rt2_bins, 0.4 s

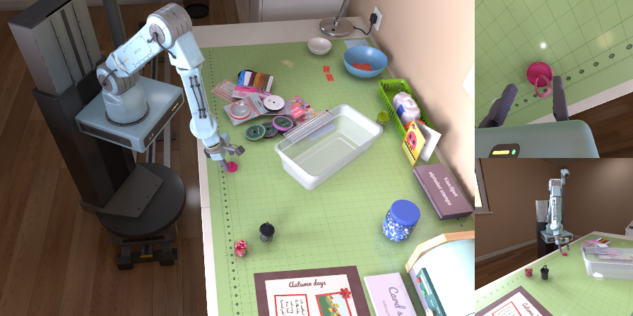R 506 -74 37, 35 7 -93, 18 -98 0, 62. Base. Camera 925 -927 1141, -27 61 -75, 92 40 0

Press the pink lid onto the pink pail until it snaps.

0 133 130 111 128 128 128 35 128 128 128
